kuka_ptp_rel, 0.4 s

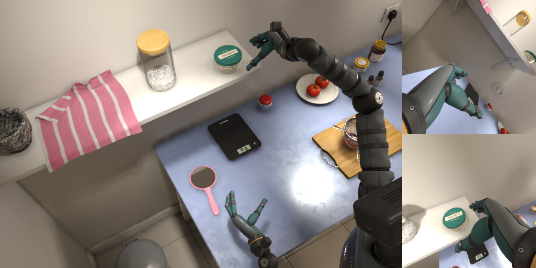R joints -25 120 63 70 69 -85 96, 494 -490 567, 72 7 -69, 11 -99 2, 96, tips 16 -13 123, 21 106 124, 4 107 126, -12 107 122, -28 104 102. L joints 29 16 -63 101 -25 -17 147, 425 -177 203, 3 -100 0, -100 -3 0, 96, tips 15 12 123, 21 -103 125, 4 -106 126, -13 -107 122, -28 -105 102. Torso joints 713. Camera 336 375 1351, 23 -54 -81, -95 -29 -7

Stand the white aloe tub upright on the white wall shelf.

R: PTP_REL {A1 5.50, A2 -1.70, A3 0.51, A4 7.20, A5 0.05, A6 -6.79, A7 2.22}
L: PTP_REL {A1 0.04, A2 -0.05, A3 -0.01, A4 -0.10, A5 0.02, A6 0.02, A7 0.01}
